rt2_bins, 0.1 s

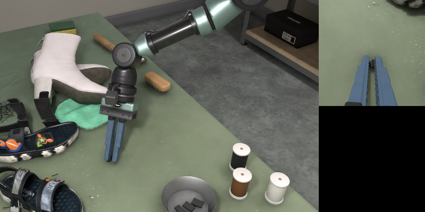R 401 -51 15, 38 34 -86, 66 -75 0, 9. Camera 625 524 646, -41 -67 -62, -86 51 2

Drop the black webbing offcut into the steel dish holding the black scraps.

0 128 128 129 128 129 128 241
